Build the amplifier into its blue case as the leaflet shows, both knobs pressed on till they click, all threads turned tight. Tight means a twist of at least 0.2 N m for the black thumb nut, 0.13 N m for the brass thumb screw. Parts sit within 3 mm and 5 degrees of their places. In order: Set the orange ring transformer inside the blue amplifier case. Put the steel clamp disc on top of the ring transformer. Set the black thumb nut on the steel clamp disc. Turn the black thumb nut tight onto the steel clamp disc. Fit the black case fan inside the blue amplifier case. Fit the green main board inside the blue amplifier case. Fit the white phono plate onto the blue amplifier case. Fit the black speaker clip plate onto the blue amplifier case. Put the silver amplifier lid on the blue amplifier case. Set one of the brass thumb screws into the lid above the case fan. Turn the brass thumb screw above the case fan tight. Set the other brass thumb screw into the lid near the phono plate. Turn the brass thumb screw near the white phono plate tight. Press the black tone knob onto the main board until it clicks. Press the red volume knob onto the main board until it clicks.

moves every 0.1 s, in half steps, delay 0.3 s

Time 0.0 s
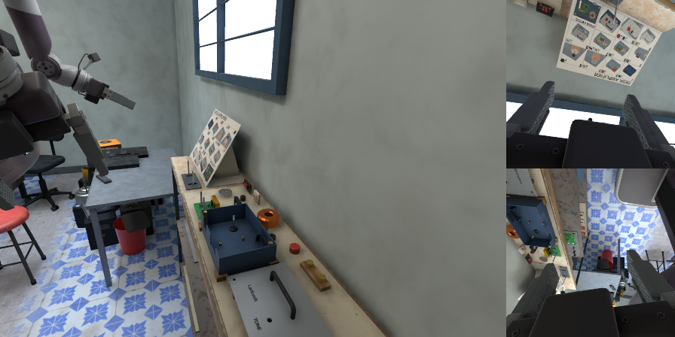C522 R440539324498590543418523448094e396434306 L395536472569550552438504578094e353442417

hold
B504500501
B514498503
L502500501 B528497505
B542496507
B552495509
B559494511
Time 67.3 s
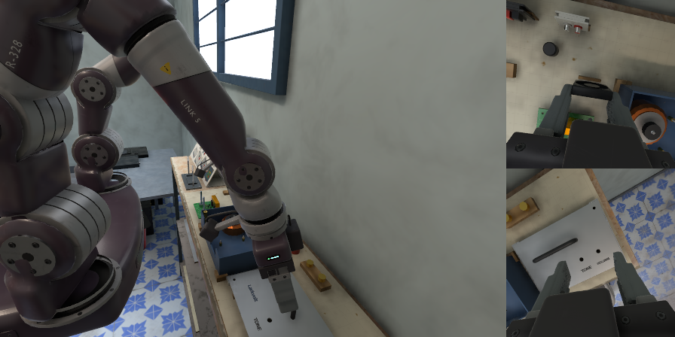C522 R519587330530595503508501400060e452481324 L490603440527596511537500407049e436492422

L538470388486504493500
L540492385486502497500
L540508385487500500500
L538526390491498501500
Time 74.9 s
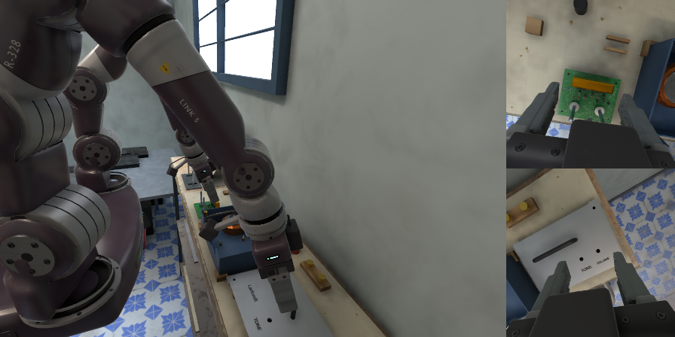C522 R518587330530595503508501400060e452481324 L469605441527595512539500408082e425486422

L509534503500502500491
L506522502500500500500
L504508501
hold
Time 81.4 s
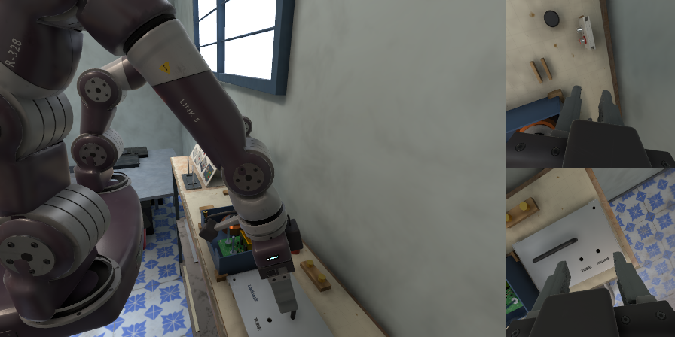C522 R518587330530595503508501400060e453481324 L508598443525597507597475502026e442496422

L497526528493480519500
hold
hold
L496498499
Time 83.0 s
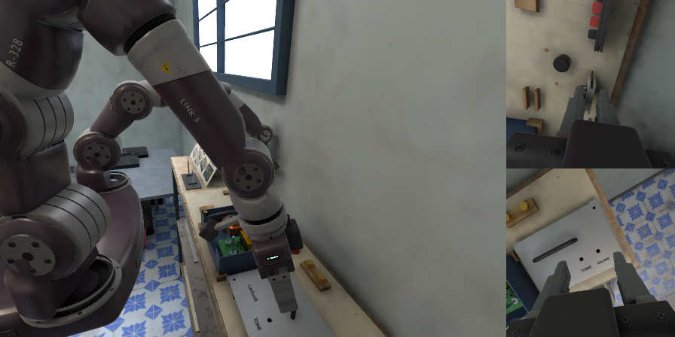C522 R518587330530595503508501400060e452481324 L508612460498600500593501536009e457513436

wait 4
L499498497
hold
hold
L499482497
L499464497501500498500
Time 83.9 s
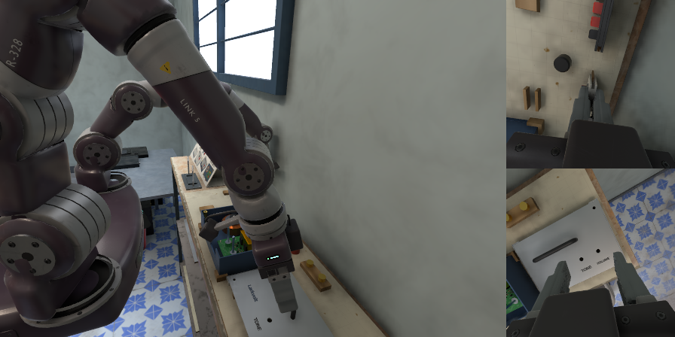C522 R518587330530595503508501400060e453481324 L508612460498600500593501537008e457513436

L496446494501500496500
L492436487503498491500
L478440461508496477500
L461452429512494464500
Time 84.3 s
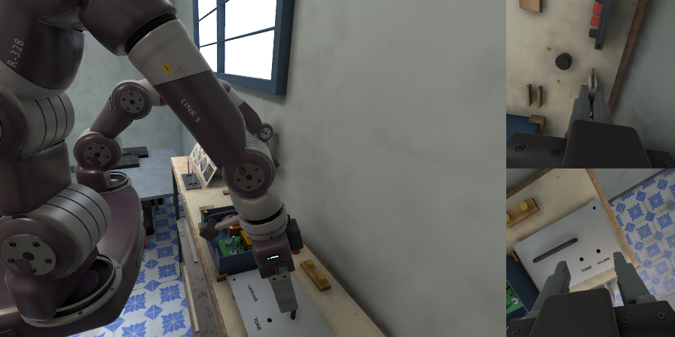C522 R518587330530595503508501400060e453481324 L508610460498600501593501536008e456511436

L446464405509492461500
L439472394502492465500
L434480391495496477500
L432486390491498490500
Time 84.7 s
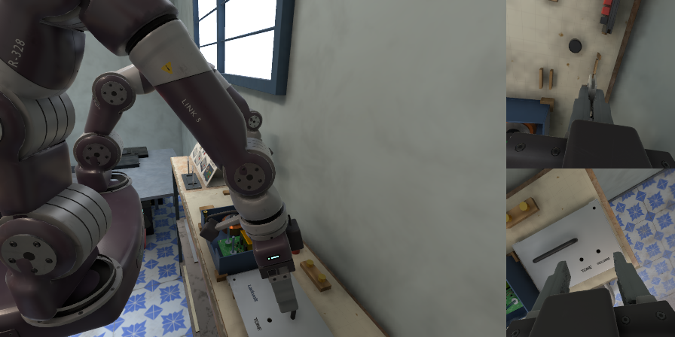C522 R519587330530595503508501400060e453481324 L505597452515599507591484538008e444497427

L429492387491500507500
L425496385493504525500
L420502390502506543500
L422506401511506553500
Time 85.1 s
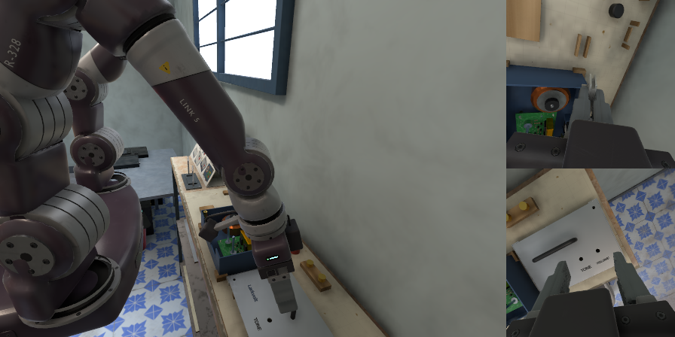C522 R518587330530595503508501400060e453481324 L491592429533594508585467542008e425488415

L441516431515504548500
L465524460515502537500
L482518483
L493506495502500507500
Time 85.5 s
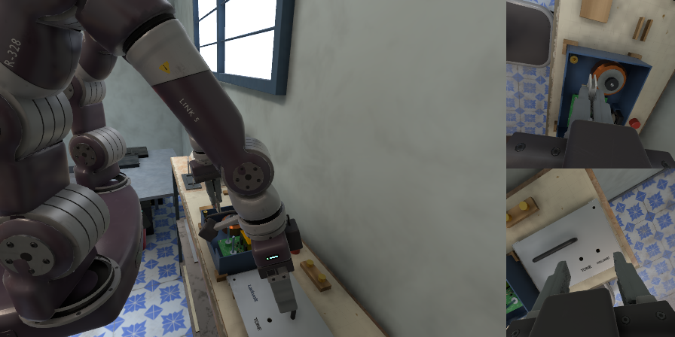C522 R518587330530595503508501400060e453481324 L475592407509599510591488539008e421486408

hold
hold
L499500502
L499504502
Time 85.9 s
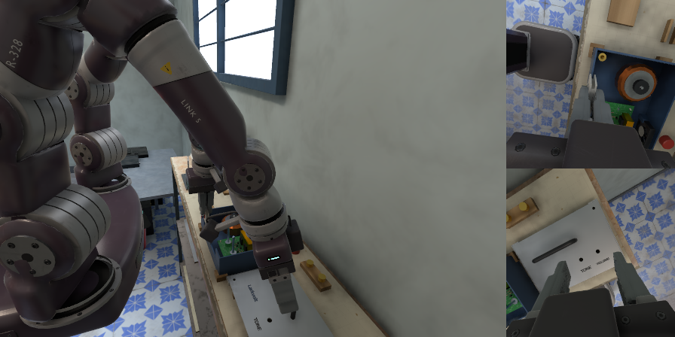C522 R519587330530595503508501400060e453481324 L471595401492598517593501538008e428488403

L497508501
L497510501501500498500
L497510501501502498500
L498510499
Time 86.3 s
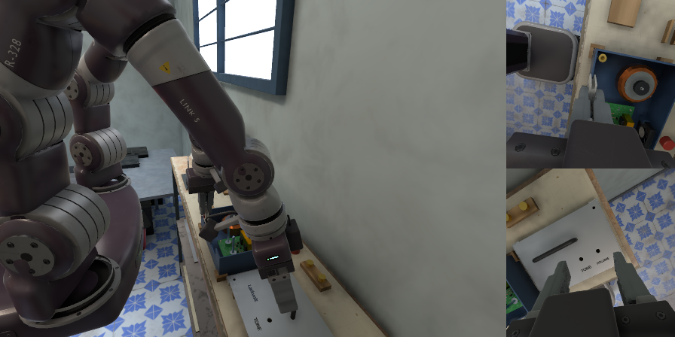C522 R518587330530595503508501400060e453481324 L471596402492598517593501538008e429488403

L499506497
L501502498
L501500498496500499500
L500502500493500495500
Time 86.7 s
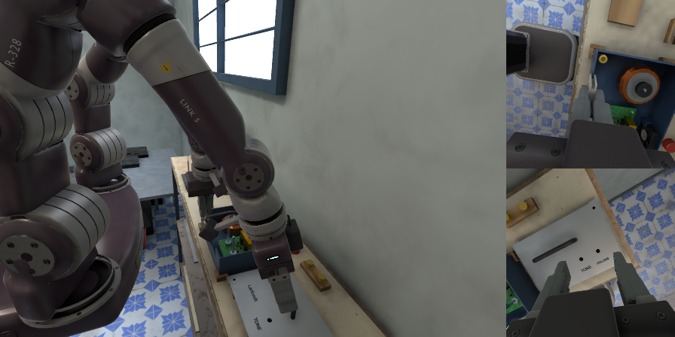C522 R518587330530595503508501400060e453481324 L471598402493598517593500537008e430489403

L497504501487500494500
L497504503484500492500
L497506503483498494500
L499508504485500495500
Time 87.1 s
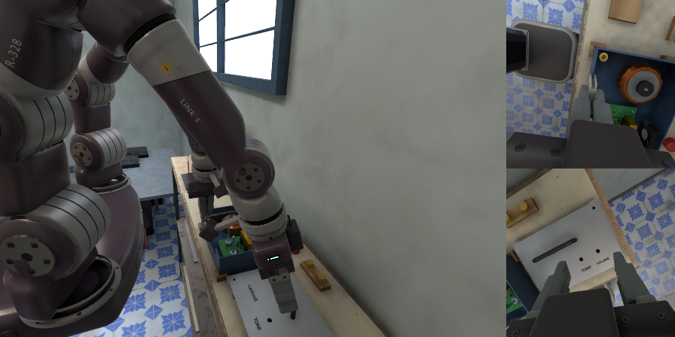C522 R518587330530595503508501400060e453481324 L471599401494599516593500537008e429489403

L499508502489500496500
L497508501
L497510501
L498512499
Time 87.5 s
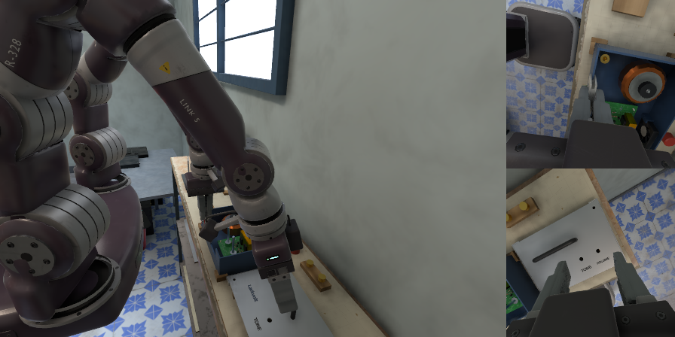C522 R518587330530595503508501400060e453481324 L471601402499600503593500537008e428489407

L498512499
L497510501
L499510502
L499510502
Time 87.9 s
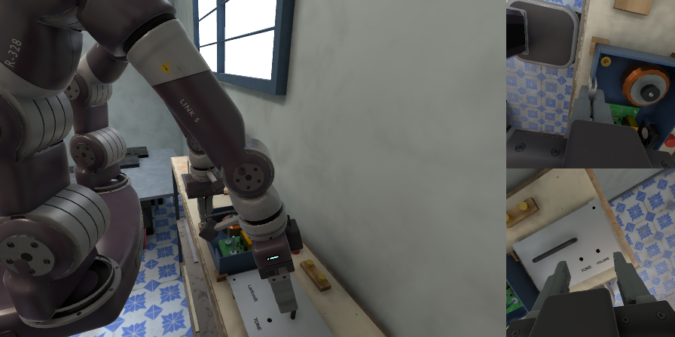C522 R518587330530595503508501400060e453481324 L471603402500600501593500537008e429489407

L498510499
L498508499
hold
L499502502
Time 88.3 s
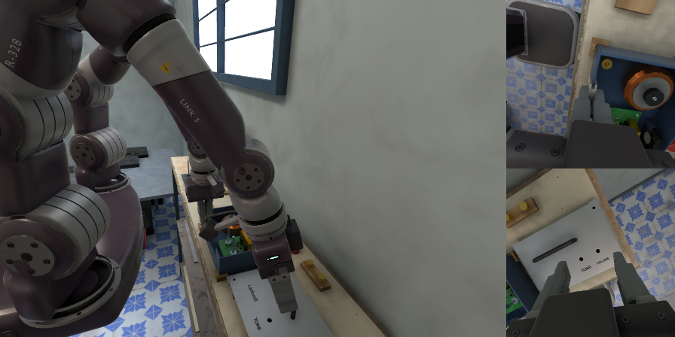C522 R518587330530595503508501400060e453481324 L471605402500600501593500537008e431491407

hold
hold
L499500502
hold
hold
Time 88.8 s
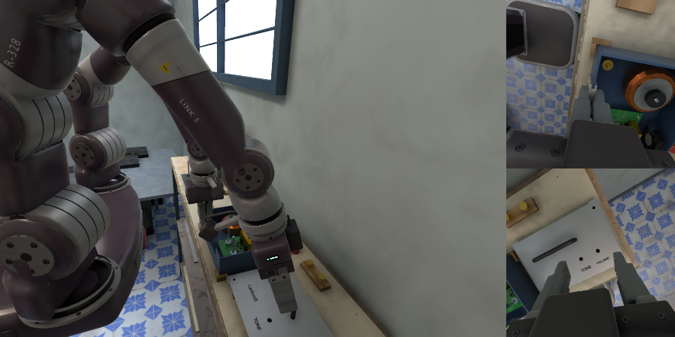C522 R518587330530595503508501400060e453481324 L471606402500600501593500537008e431491407

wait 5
L497498501500500500514
hold
L500500500
L500500500
L498498499
L497480501501500498500
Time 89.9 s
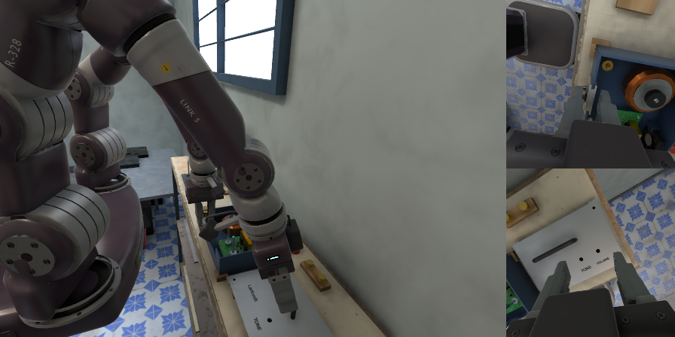C522 R518587330530595503508501400060e453481324 L470606402499600501593500537022e431491407

L500460506499500496500
L514460532499496485500
Re500502500 L528472565499492472500e470478526
Re500504500 L541482595504488465500e487480531
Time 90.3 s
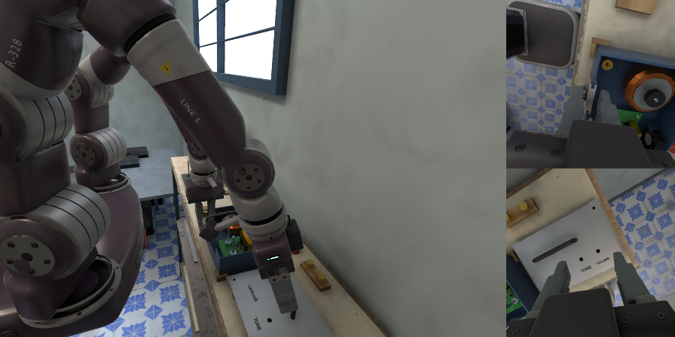C522 R518587330530595503508501400060e453481324 L471605402500600501593500537022e430490407

L549488614508488465503e496492535
L550492625512490470500e508504537
L549496629515492480500
L546498630514496490500
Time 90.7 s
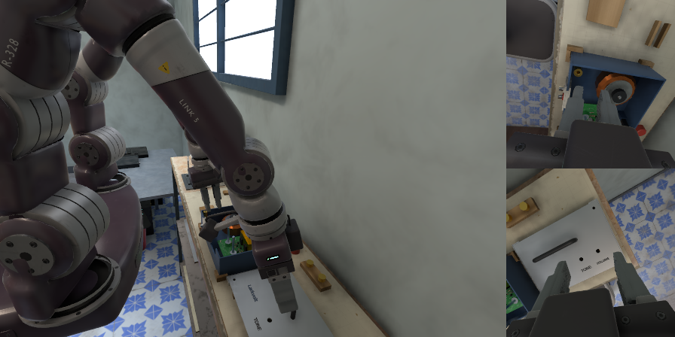C522 R518587330530595503508501400060e452481324 L475599411514599500590487541022e424486412

L544502629513498500500
L540506628509500510500
L539510626504504518500
L538514623497506527500
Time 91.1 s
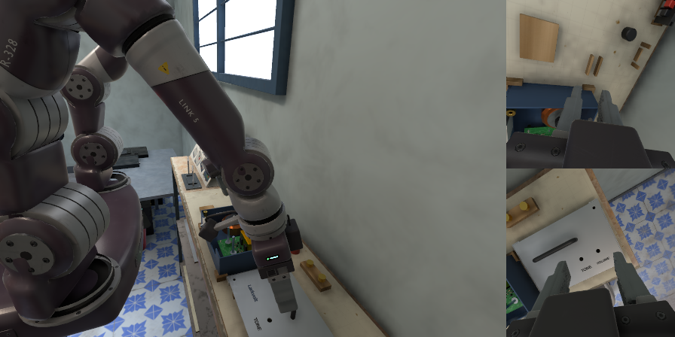C522 R518587330530595503508501400060e452481324 L487598439531595509584468544025e428488420

L535520620493508533500
L527528598489510532500
L519532574486508529500
L509524541490504518500
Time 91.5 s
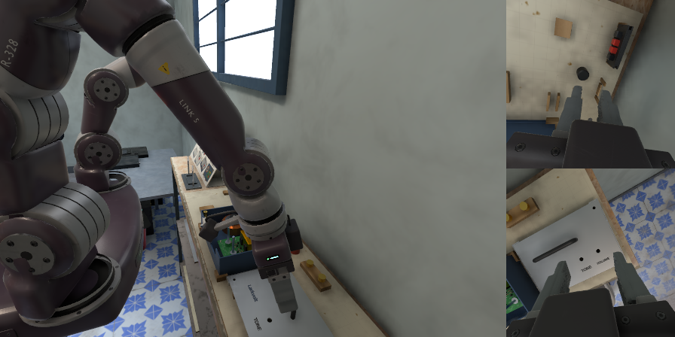C522 R518587330530595503508501400060e452481324 L496600465519598510588478542025e440496434

L503510516497502508500
hold
hold
hold
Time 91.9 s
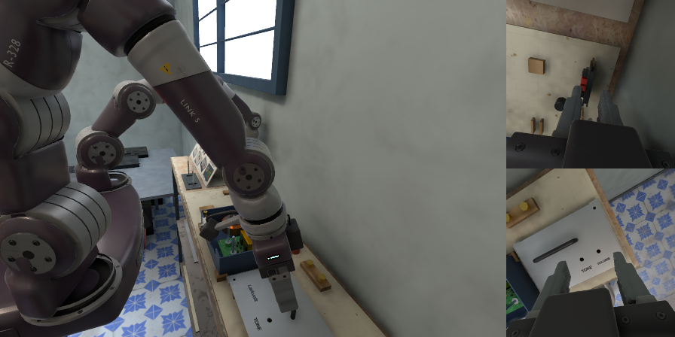C522 R519587330530595503508501400060e452481324 L500606482499600499593501538025e452511448

hold
L498500499
hold
hold
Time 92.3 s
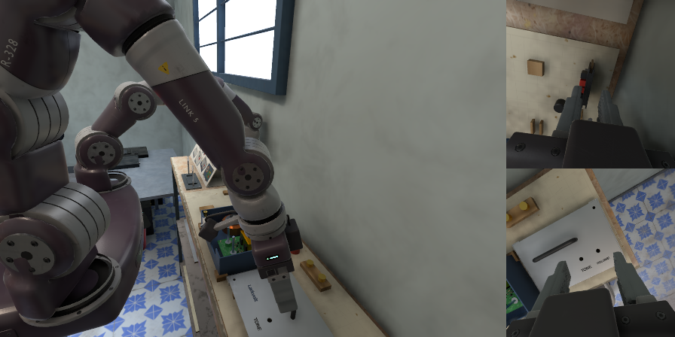C522 R518587330530595503508501400060e452481324 L500606482499600500593501538025e452511448

hold
L494520498501500496500
L492538497500500494495
L492530497
L496512499501500498500
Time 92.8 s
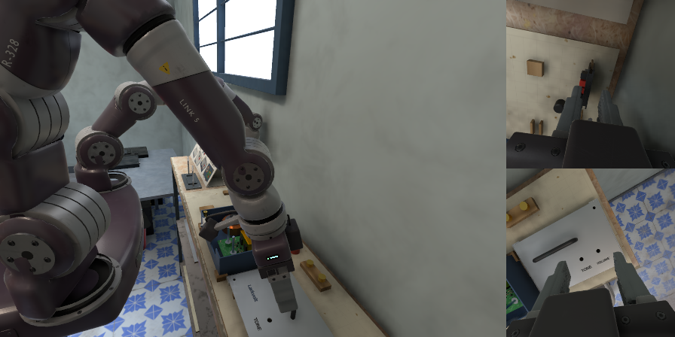C522 R518587330530595503508501400060e452481324 L500606482499600500593501538025e452511448

hold
hold
hold
L499500497500500500480
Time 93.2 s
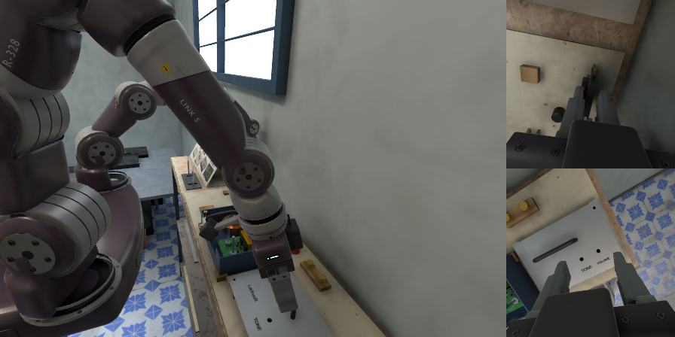C522 R518587330530595503508501400060e452481324 L499612482502600500593498537020e452513448

hold
hold
hold
hold
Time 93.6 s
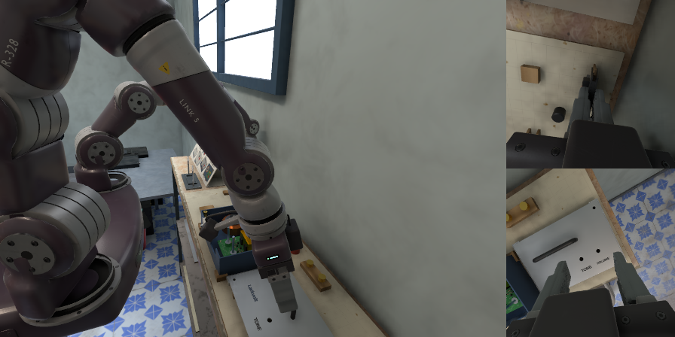C522 R518587330530595503508501400060e452481324 L499612481502600501593498537008e452513448

hold
L498488499
L498472499
L499448497501500498500
L497434490503500497500
L492438461508496490500
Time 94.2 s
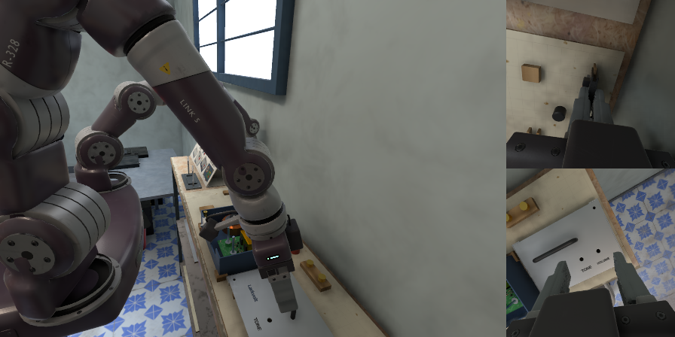C522 R518587330530595503508501400060e452481324 L499611481502600501593498537008e452512448

L490450431511492481500
L486458404511492474500
L483464389509492474500
L482472382504494476500
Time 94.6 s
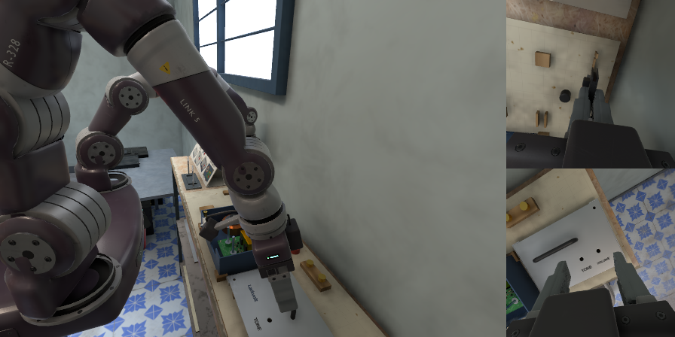C522 R518587330530595503508501400060e452481324 L499600478505600504592494538008e447504443

L480478379499496478500
L480482379493498483500
L479484376490500486500
L478486374488502492500
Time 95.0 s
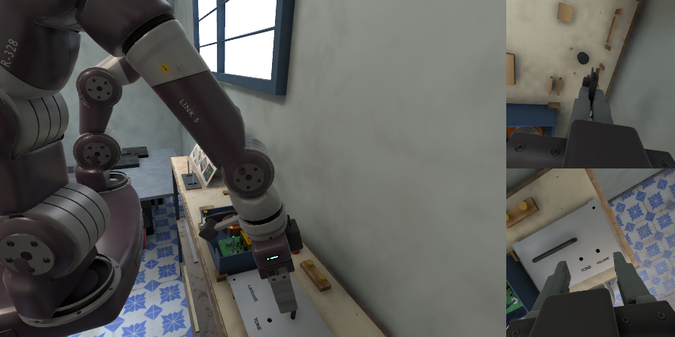C522 R518587330530595503508501400060e452481324 L495592454525596512586472542008e435490427

L476488373487504500500
L474492373487506508500
L474496373488506515500
L472500374490508522500
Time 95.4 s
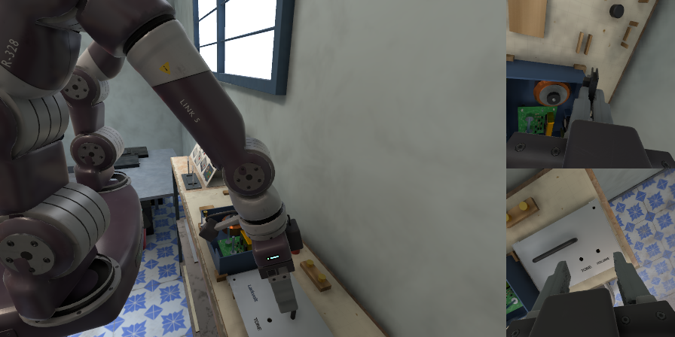C522 R518587330530595503508501400060e452481324 L491589428533594507583467544008e424485416

L469504375497508528500
L468512379503508535500
L469518388510506537500
L474532415512504534500
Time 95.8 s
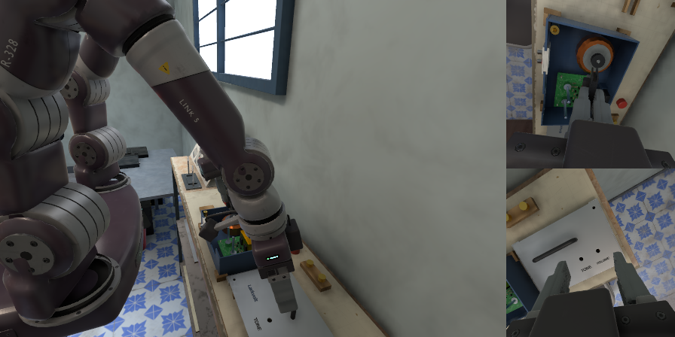C522 R518587330530595503508501400060e452481324 L486588402522598501588479542008e422483409

L484538448510502525500
L491528478
L496510494
L497500501500500500500
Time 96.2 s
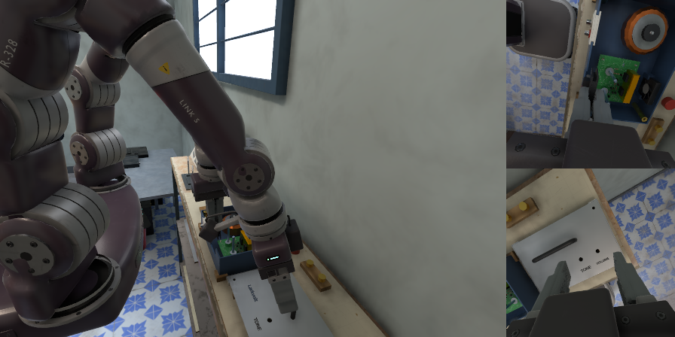C522 R518587330530595503508501400060e452481324 L480592383501600508592496538008e431487398

hold
hold
hold
L497504501
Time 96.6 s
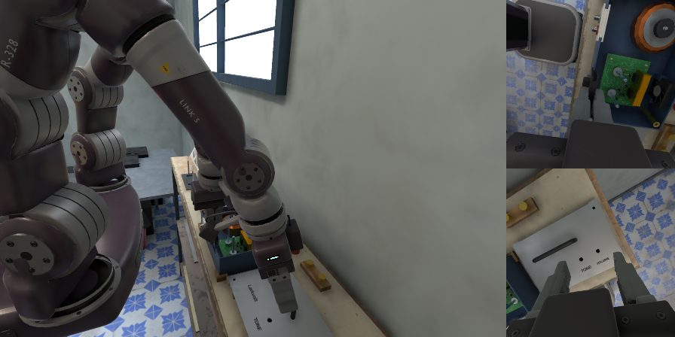C522 R518587330530595503508501400060e452481324 L480595380495599510593500538008e435490395

L497508501499502502500
L499510502
L499510502
L498508499
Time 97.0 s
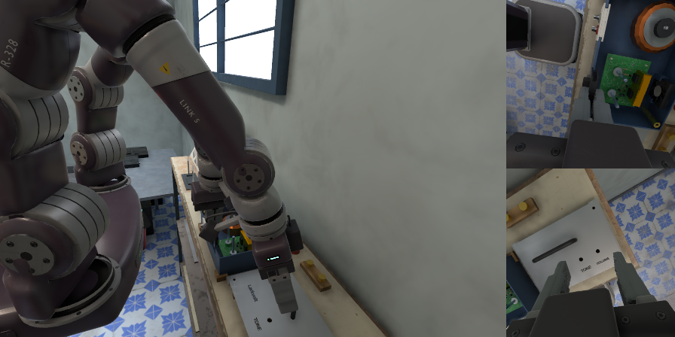C522 R518587330530595503508501400060e452481324 L480596380495599511593501538008e436490395

L499504497
L501500496
L501500498496500499500
L498504499491500497500
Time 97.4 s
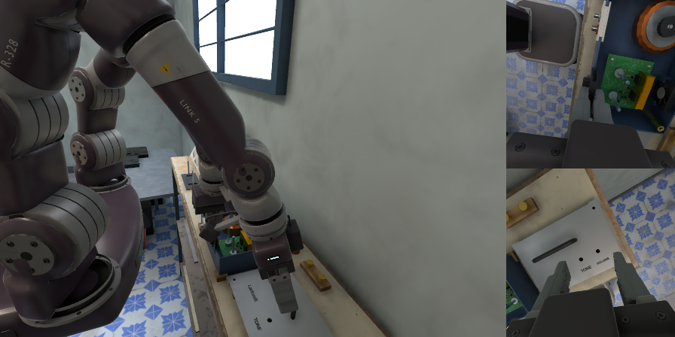C522 R518587330530595503508501400060e452481324 L480598380494599510593502537008e437492394

L498506499487500494500
L500506500487500494500
L499508502489500496500
L500510500492500497500
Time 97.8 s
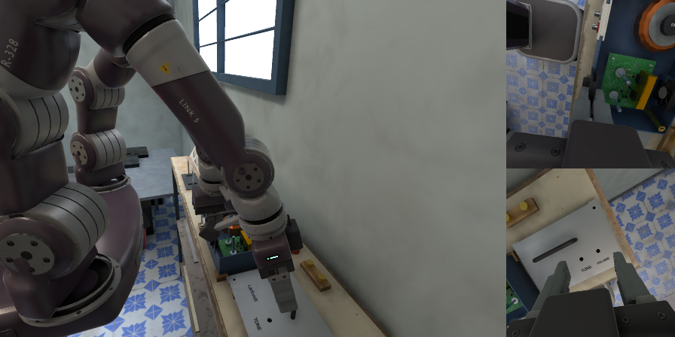C522 R518587330530595503508501400060e452481324 L480599380495600506593502537008e437492395

L498510499
L498510499
L498510499
L500510500
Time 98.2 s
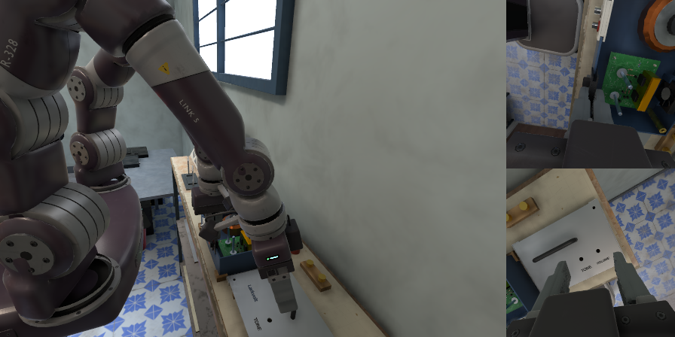C522 R518587330530595503508501400060e452481324 L480601380498600500593502537008e437491397

L500510500
L498512499
L498512499
L498512499
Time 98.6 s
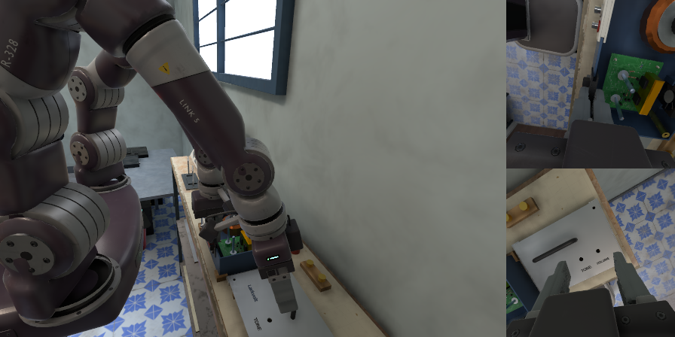C522 R518587330530595503508501400060e452481324 L480603380498600500593502537008e438492396

L500508500
L500504500
hold
hold
